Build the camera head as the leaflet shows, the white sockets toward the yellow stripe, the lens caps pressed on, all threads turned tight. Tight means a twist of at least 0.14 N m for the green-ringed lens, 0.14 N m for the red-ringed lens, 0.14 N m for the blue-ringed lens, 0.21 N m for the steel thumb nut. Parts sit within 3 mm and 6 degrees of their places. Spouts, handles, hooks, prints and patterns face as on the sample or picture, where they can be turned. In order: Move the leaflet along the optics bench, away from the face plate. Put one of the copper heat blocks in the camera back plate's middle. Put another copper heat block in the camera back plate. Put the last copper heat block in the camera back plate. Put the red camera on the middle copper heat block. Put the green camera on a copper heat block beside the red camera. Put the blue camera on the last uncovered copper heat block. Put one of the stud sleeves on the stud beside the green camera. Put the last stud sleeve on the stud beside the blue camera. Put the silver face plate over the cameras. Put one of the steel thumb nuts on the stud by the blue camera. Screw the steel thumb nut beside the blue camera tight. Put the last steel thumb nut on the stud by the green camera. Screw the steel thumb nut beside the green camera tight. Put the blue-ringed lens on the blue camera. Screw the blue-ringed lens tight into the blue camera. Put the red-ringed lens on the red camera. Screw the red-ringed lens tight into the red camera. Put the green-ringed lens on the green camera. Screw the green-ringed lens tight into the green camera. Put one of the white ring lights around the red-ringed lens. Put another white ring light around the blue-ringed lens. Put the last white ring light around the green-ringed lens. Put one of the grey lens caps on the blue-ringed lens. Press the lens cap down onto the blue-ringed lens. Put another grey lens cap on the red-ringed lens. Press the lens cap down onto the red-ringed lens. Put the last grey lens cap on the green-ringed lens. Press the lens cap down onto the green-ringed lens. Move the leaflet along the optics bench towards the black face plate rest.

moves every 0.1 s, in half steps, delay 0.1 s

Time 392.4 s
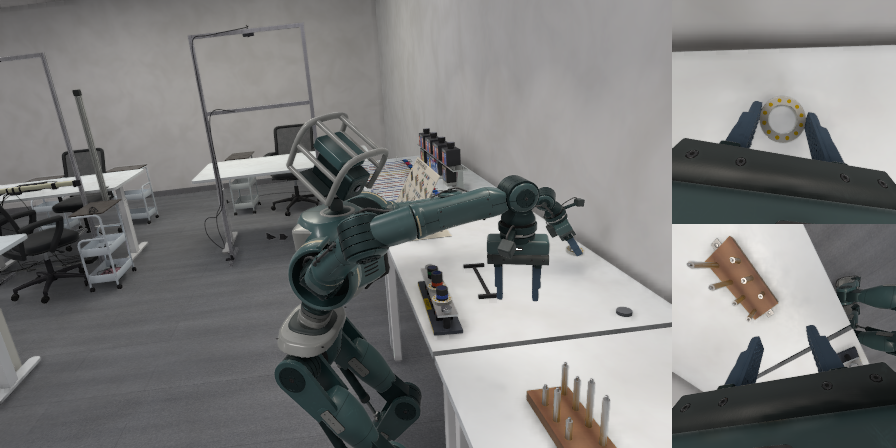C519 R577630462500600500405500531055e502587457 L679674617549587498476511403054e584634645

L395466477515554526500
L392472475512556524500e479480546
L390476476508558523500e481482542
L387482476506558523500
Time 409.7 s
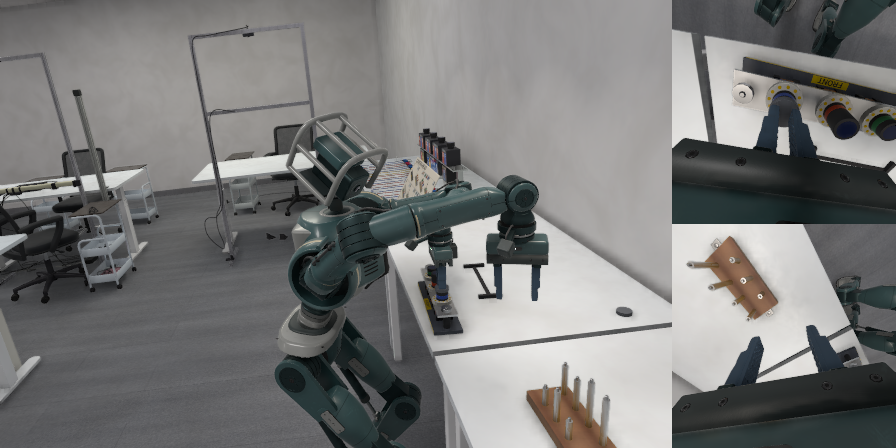C519 R576630462500600500405500531055e501586457 L556665552500600499502501600014e586620621

hold
L500492500
L500460502500496502540
L504422510500490500540
L508404523500484500540e484430527
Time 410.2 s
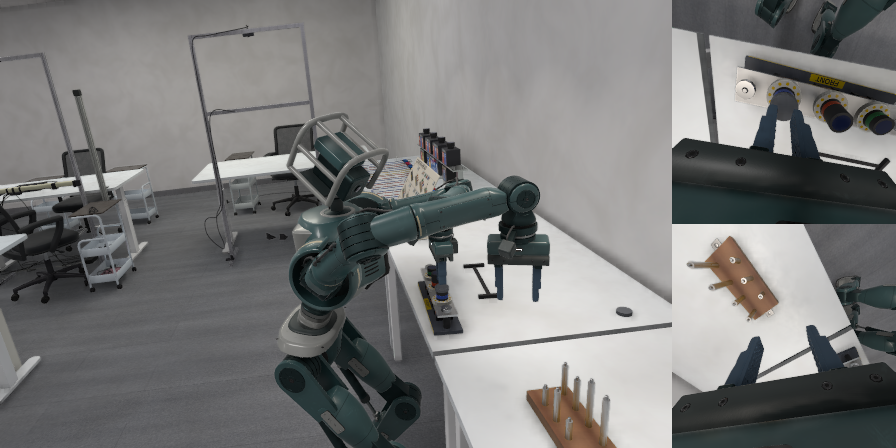C519 R577630462500600500405500531055e502587457 L556656553500600500498500600027e585615621

L515410542500480500540e479424554
L524426561500480500540e474436573
L528454572500484500535e475460583
L526482573500486500500e481488580
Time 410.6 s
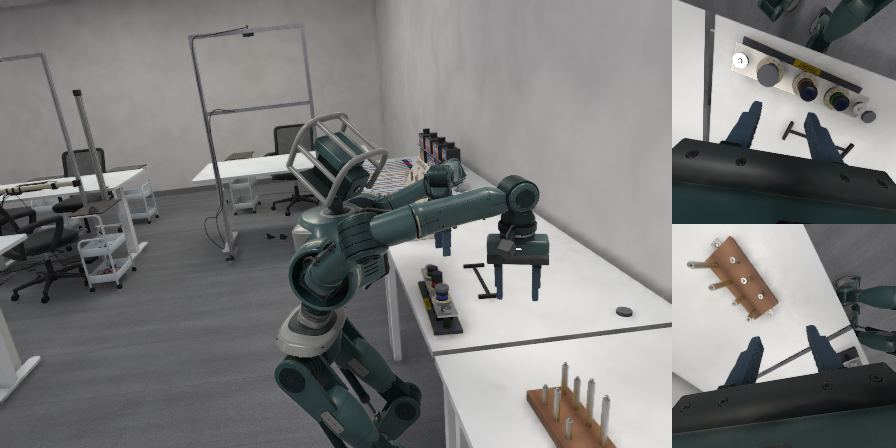C519 R577630462500600500405500531055e502586457 L561640565500600499484501599063e580602636

L519502554502488500500
L511512531502492500500
L506514513
L503512504500498500500
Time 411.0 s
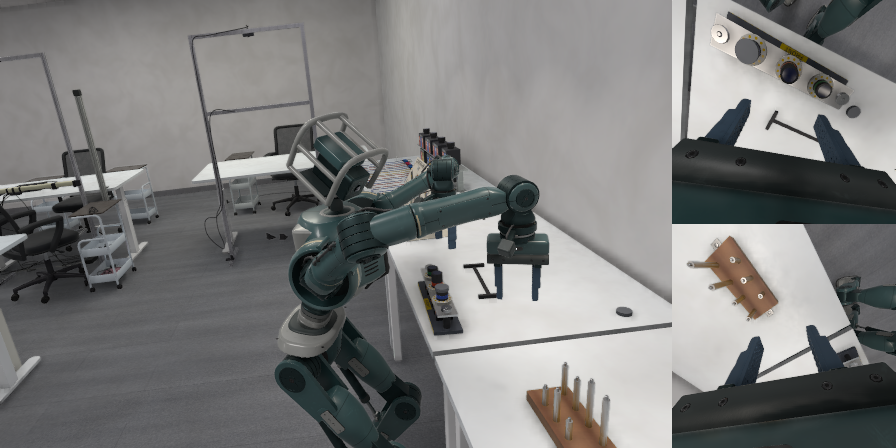C519 R577630462500600500405500531055e501586457 L564641573500600500478500598080e579603645

hold
L500502500
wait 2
B500500503
B500500511
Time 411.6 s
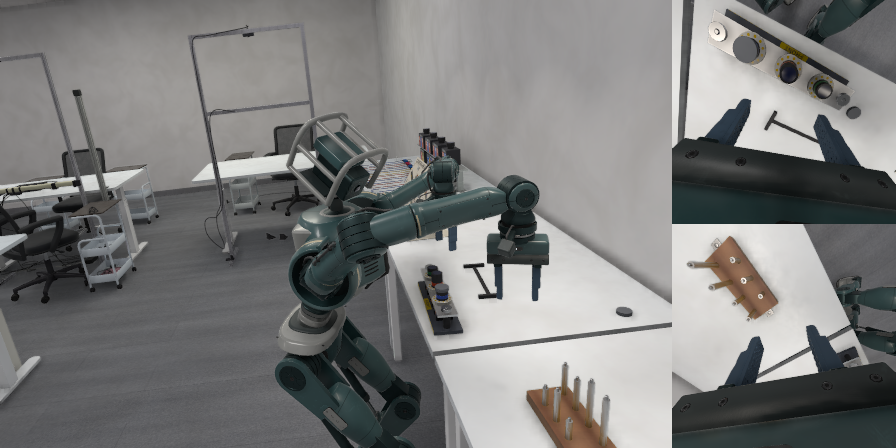C519 R577630462500600500405500531055e501586457 L564642574500600500477500597080e579604645

B500500523
B500500535
B500500546
B500500555
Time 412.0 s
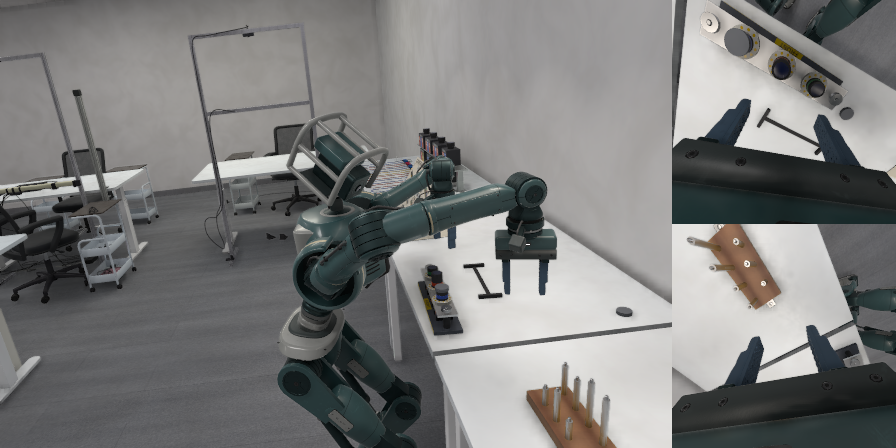C519 R584630469500600500403500525055e509586459 L564642579500600500471500596080e574604652

B500500563
B500500569
B500500573
B500500575
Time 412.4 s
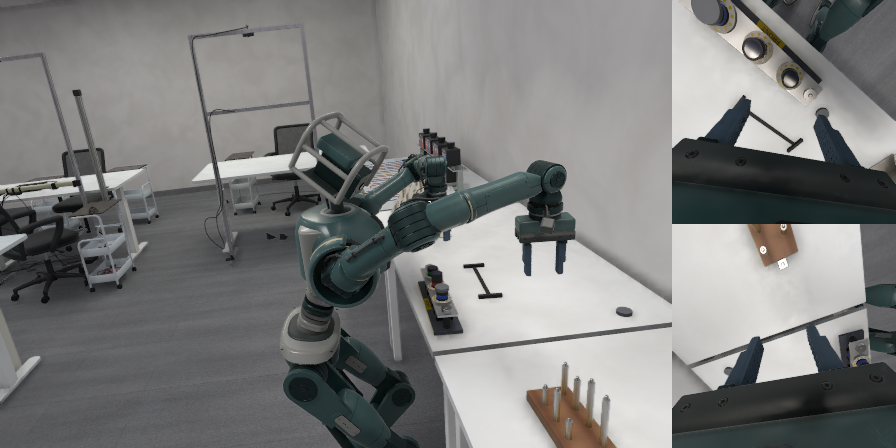C519 R602630490500600500400500506055e530586466 L561642595500600500453500589080e557604668

B500500575
B500500572
B500500568
B500500563
